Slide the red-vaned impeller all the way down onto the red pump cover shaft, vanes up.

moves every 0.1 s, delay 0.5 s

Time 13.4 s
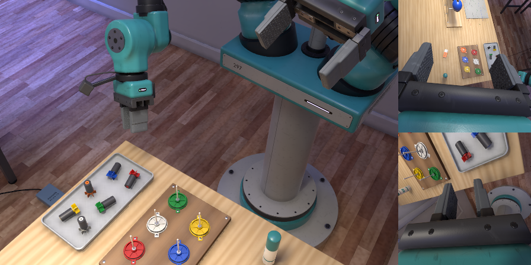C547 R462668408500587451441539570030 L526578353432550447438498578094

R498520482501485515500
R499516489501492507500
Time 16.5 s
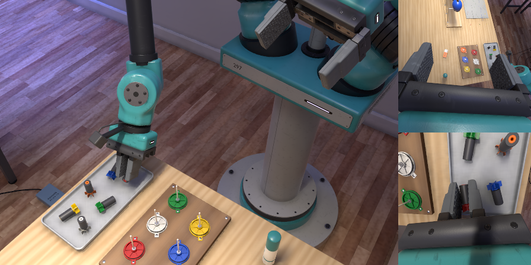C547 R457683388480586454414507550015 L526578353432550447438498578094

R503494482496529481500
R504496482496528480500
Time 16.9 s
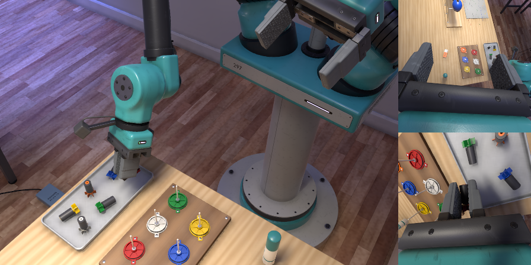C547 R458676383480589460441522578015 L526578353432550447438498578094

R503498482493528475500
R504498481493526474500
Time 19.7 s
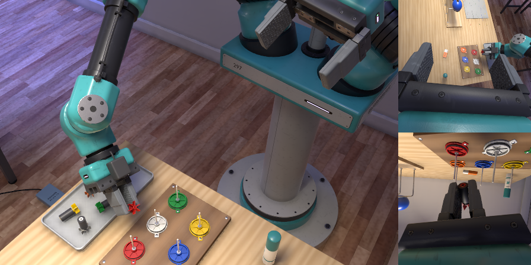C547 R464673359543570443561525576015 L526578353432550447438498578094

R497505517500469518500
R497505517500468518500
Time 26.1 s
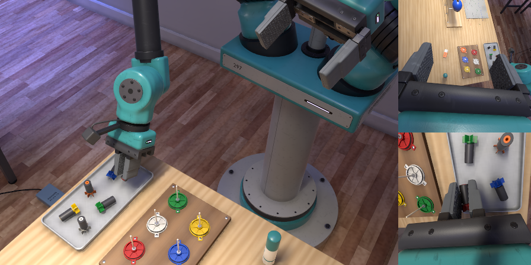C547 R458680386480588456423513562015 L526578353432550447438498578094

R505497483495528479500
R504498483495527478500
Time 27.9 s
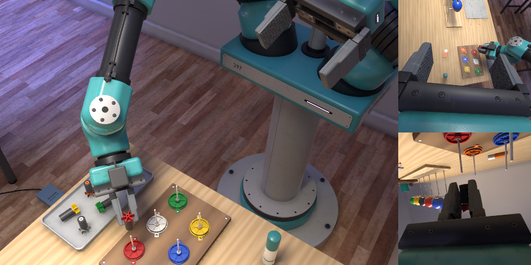C547 R465671349526560424594502534015 L526578353432550447438498578094

R499509499
R500506499
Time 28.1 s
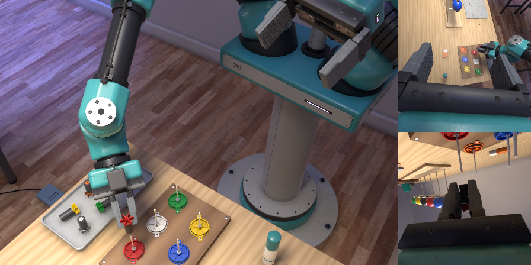C547 R465671348527559424595500533015 L526578353432550447438498578094

R500504500
R500504501
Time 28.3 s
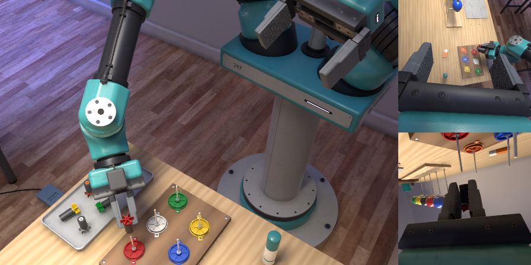C547 R465671348527559424595500533015 L526578353432550447438498578094

R500505500
R500505500
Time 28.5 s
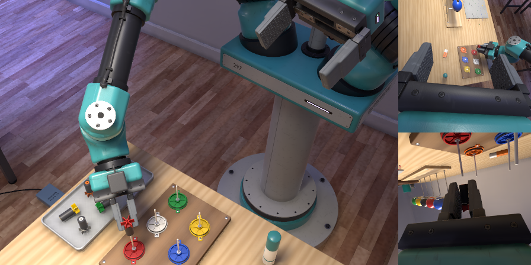C547 R465673348527559424594499533015 L526578353432550447438498578094

hold
hold
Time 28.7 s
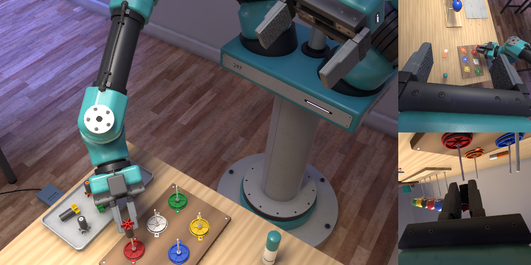C547 R465674348527559424594499533015 L526578353432550447438498578094

hold
R500506500
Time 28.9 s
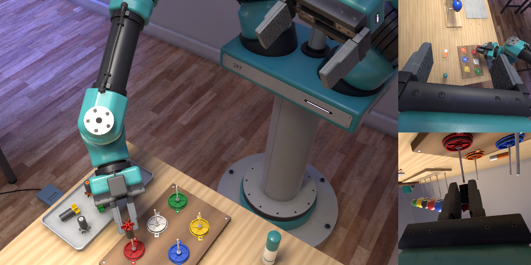C547 R465675348527559424595499533015 L526578353432550447438498578094

R500512500
R500515500
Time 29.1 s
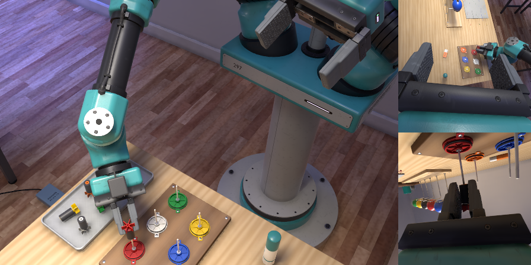C547 R465676348527559424594499533015 L526578353432550447438498578094

R499516500
R499515500
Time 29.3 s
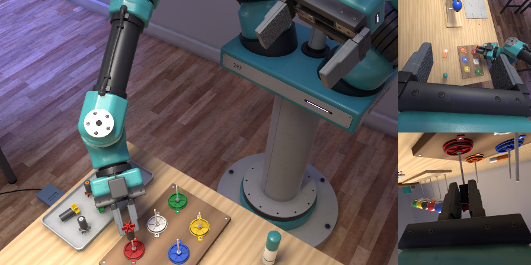C547 R465677348527559424594499533015 L526578353432550447438498578094

R499513500
R500510500
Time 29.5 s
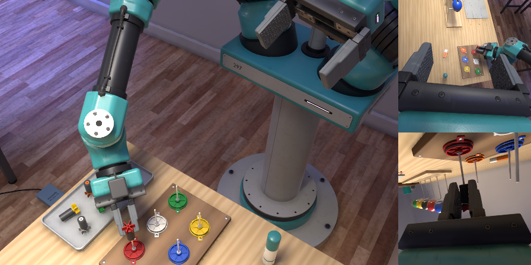C547 R465678348527559424594499533015 L526578353432550447438498578094

R500507500
hold
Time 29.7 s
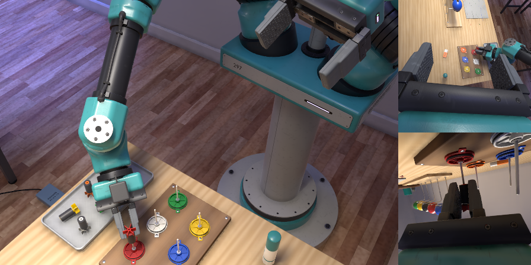C547 R465681348527558424594499533015 L526578353432550447438498578094

R499501500
hold
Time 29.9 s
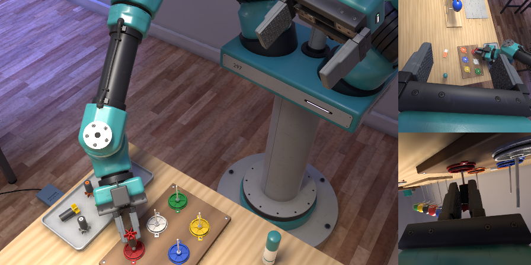C547 R465684348527558424594499533015 L526578353432550447438498578094

hold
R500501500500500500518
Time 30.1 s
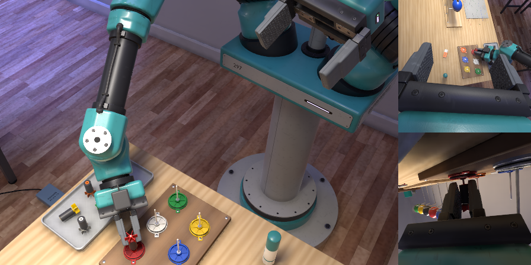C547 R465687348527558424594499533015 L526578353432550447438498578094

hold
hold
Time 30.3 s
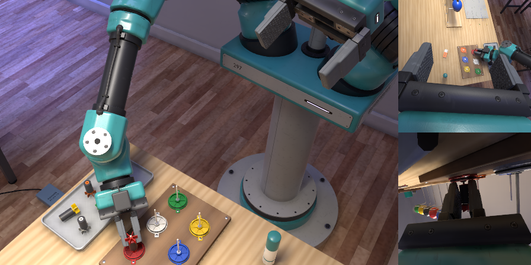C547 R465687348527558424594499533015 L526578353432550447438498578094

hold
hold
hold
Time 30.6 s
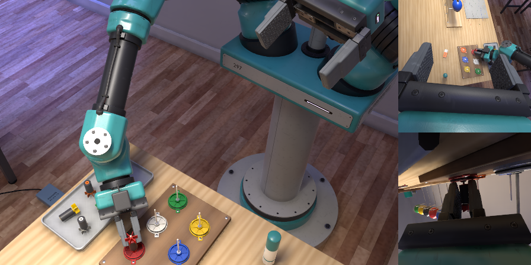C547 R465687348527558424594499533015 L526578353432550447438498578094

R499495502
R498488505
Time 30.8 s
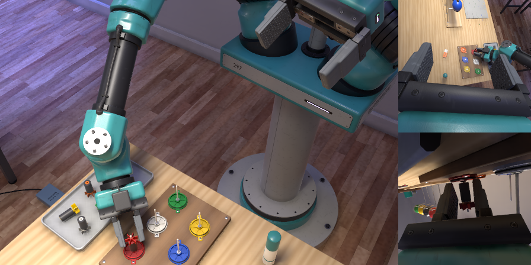C547 R465687348527558424594499533032 L526578353432550447438498578094

R496478510
R494468516
R493463520500500500540
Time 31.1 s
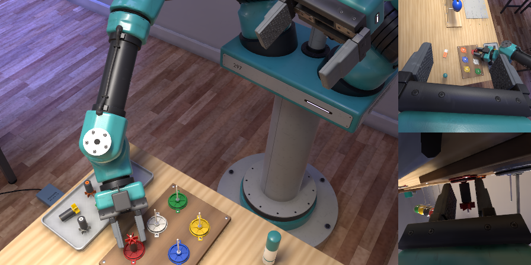C547 R465687348527558424594499533033 L526578353432550447438498578094

R492463523500500500540
R492470522500500500540
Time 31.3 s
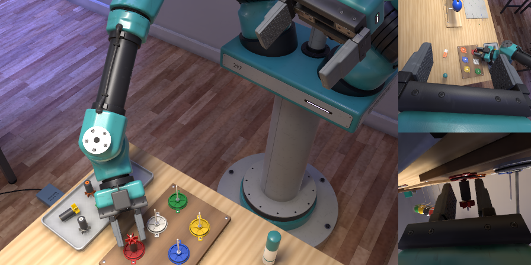C547 R465686349527558424594499533033 L526578353432550447438498578094

R494478516500500500540
R497488508501500500538
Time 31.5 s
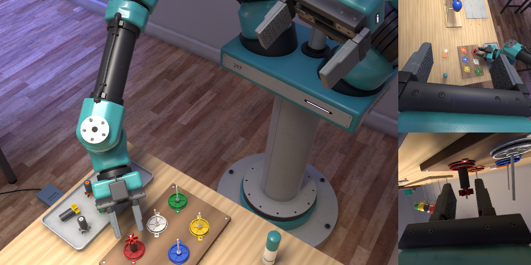C547 R464680351527558423594499533033 L526578353432550447438498578094

R499495503
R500500501
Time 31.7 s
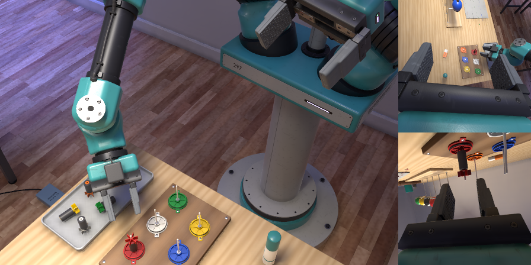C547 R462672356527558423595499533042 L526578353432550447438498578094

hold
hold
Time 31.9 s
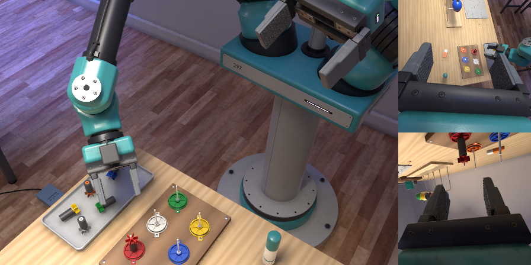C547 R460666361527558423595499532060 L526578353432550447438498578094

hold
hold
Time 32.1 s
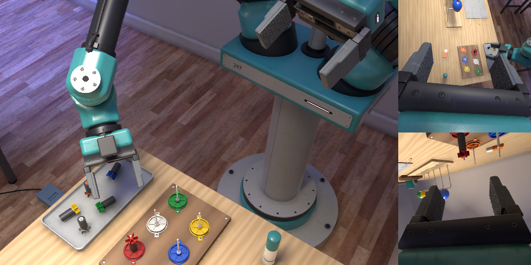C547 R460664362527559423595499532074 L526578353432550447438498578094

hold
hold
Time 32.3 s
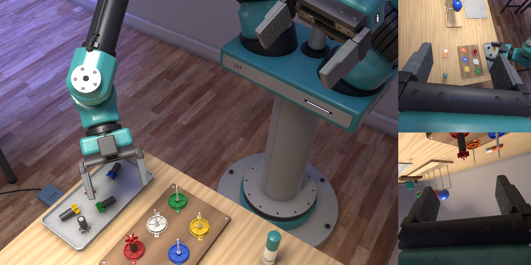C547 R460664362527559424595499532094 L526578353432550447438498578094

hold
hold
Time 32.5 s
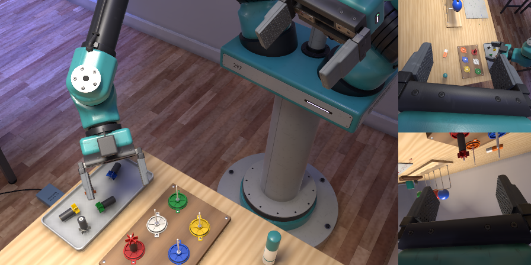C547 R460664362527559424595499532094 L526578353432550447438498578094

hold
hold
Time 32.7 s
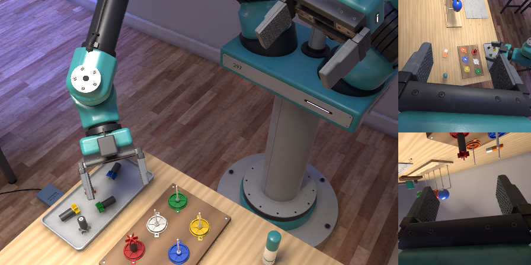C547 R460664362527559424595499532094 L526578353432550447438498578094

hold
hold
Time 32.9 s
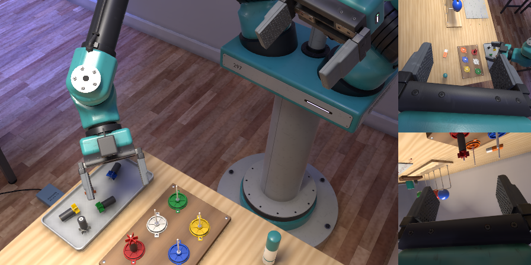C547 R460664362527559424595499532094 L526578353432550447438498578094

hold
hold
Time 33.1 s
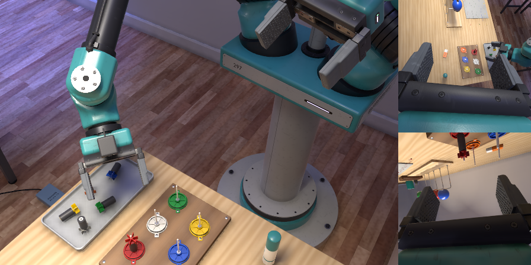C547 R460664362527559424595499532094 L526578353432550447438498578094

done
